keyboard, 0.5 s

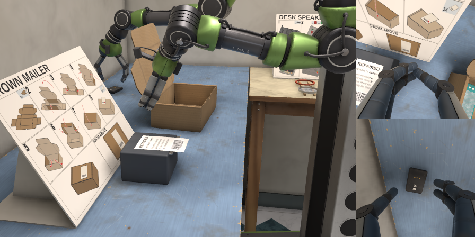R -262 394 1512, 0 100 0, 99 0 -15, 71, tips 0 -45 145, 12 44 147, -12 44 147. L -84 321 969, -42 91 -1, -2 0 100, 0, tips 0 3 144, 12 -5 146, -12 -5 146. Base. Camera 1252, 0 35 94, 100 1 0

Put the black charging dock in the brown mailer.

R> f31
